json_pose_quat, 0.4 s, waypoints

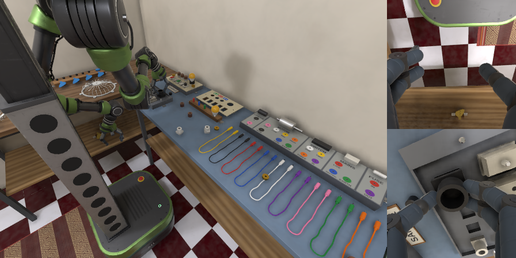R 457 208 860, -3 0 -100, -96 27 3, 28, tips 0 -24 145, 12 22 147, -12 21 147. L 93 231 625, 0 0 -100, -99 12 0, 69, tips 0 44 145, 12 -42 147, -12 -42 147. Base. Camera -30 -709 1413, 48 58 -65, 77 -64 0
{"right": {"position": [0.457, 0.208, 0.860], "rotation": [0.013, 0.605, -0.796, -0.010], "gripper": 0.028, "thumb": [0.000, -0.024, 0.145], "index": [0.012, 0.022, 0.147], "middle": [-0.012, 0.021, 0.147]}, "left": {"position": [0.093, 0.231, 0.625], "rotation": [0.000, -0.663, 0.749, 0.002], "gripper": 0.069, "thumb": [0.000, 0.044, 0.145], "index": [0.012, -0.042, 0.147], "middle": [-0.012, -0.042, 0.147]}, "base": [0.000, 0.000, 0.000]}

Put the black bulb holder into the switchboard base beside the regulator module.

{"right": {"position": [0.457, 0.207, 0.850], "gripper": 0.014, "thumb": [0.000, -0.008, 0.140], "index": [0.012, 0.008, 0.142], "middle": [-0.012, 0.010, 0.143]}, "left": {"rotation": [0.001, -0.663, 0.749, 0.002], "gripper": 0.070, "thumb": [0.000, 0.045, 0.145], "index": [0.012, -0.043, 0.147], "middle": [-0.012, -0.043, 0.147]}}
